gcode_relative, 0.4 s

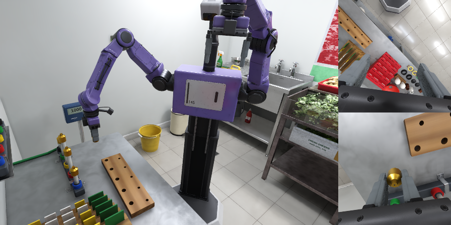R 389 -491 132, 0 1 -100, 71 71 1, 29. L 459 73 581, 0 0 -100, 0 100 0, 94. Base. Camera 1106 76 704, -87 -23 -44, -28 96 4

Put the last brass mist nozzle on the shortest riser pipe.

T1 G91 G1 X21.5 Y-86.8 Z24.0 A-0.2 B0.1 C7.4 S24.2
